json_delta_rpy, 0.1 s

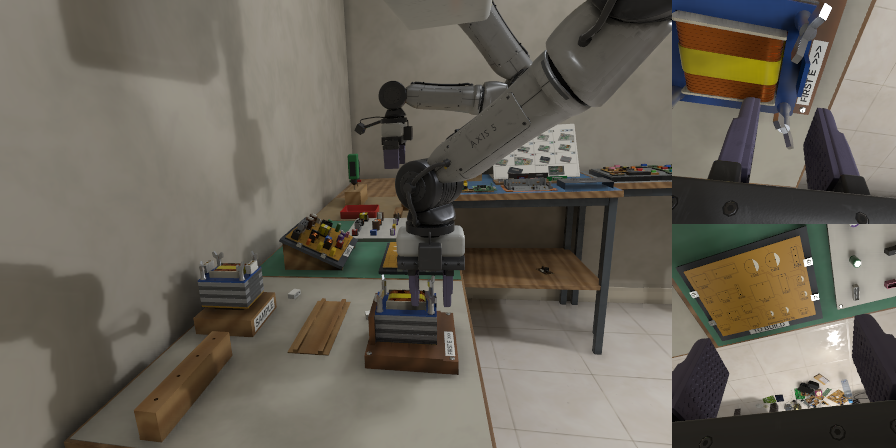R 143 -260 253, 0 0 -100, 1 -100 0, 94. L -1 264 107, 0 -1 -100, -100 -9 1, 36. Base. Camera -59 857 379, 32 -92 -25, -95 -31 -7

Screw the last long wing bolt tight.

{"left": {"position": {"x": 0.0, "y": -0.1, "z": 0.0}, "rotation": {"roll": 0.4, "pitch": 0.0, "yaw": -7.5}, "grip": 0.00}}
